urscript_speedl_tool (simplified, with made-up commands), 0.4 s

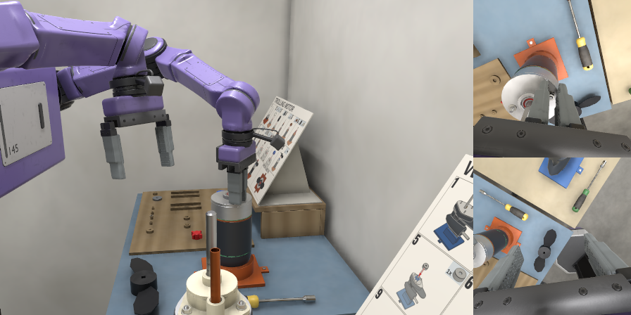R -163 200 686, 13 98 -12, -66 0 -75, 94. L 3 321 850, 0 100 0, -42 0 -91, 15. Base. Camera 535, 0 26 97, 100 0 0

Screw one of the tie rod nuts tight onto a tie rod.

right: speedl(in_tool([0.000, 0.000, 0.000, 0.00, 0.00, 0.00]), a=5)
right: rq_move(0)
left: speedl(in_tool([-0.006, 0.014, 0.001, 0.00, 0.00, 1.46]), a=5)
left: rq_move(234)
set_base([0.000, 0.000, 0.000])
